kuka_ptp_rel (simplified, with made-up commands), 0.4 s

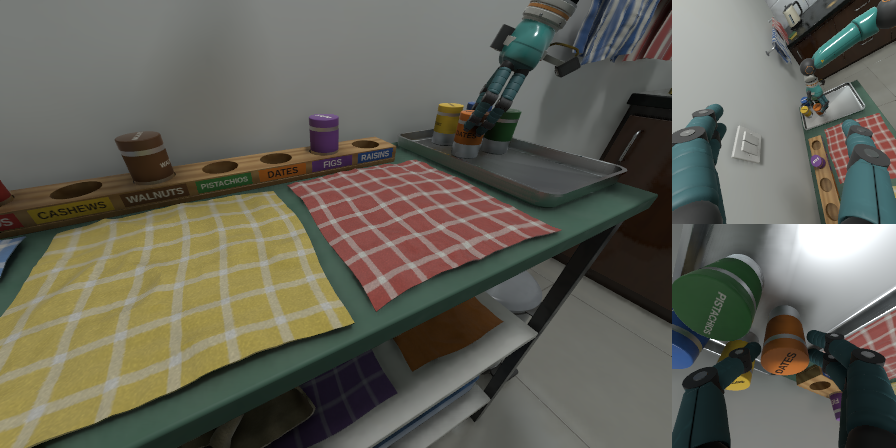R joints 44 88 -23 83 -80 73 49, 520 -490 69, 24 23 -94, -71 70 -1, 50, tips 0 -34 145, 12 33 146, -12 33 147. L joints 148 53 -86 94 130 -32 46, 468 -160 499, 25 -87 -43, -78 8 -62, 126, tips 0 75 145, 12 -74 147, -12 -74 147. Torso joints 424. Base. Head -26 34. Camera 181 -39 176, 75 -37 -55, -44 -90 0

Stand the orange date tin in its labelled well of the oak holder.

R: GRIP(25.9)
R: SET_thumb({thumb_x 0.0, thumb_y 16.6, thumb_z -3.6})
R: SET_index({index_x 0.0, index_y -11.9, index_z -1.7})
R: SET_middle({middle_x 0.0, middle_y -13.3, middle_z -2.6})
